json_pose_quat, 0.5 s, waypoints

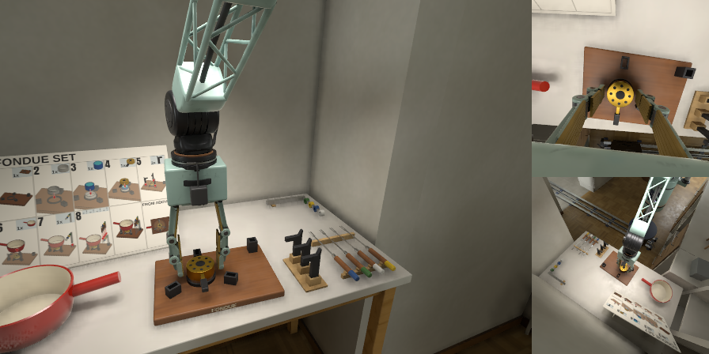R 1035 143 786, 0 0 -100, -5 -100 0, 78. Camera 462 223 1200, 87 -36 -34, -37 -93 3
{"arm": {"position": [1.035, 0.143, 0.786], "rotation": [0.000, 1.000, -0.025, 0.000], "gripper": 0.078}}

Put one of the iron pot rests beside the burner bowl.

{"arm": {"position": [1.023, 0.087, 0.850], "rotation": [0.001, 0.980, 0.197, -0.002], "gripper": 0.057}}
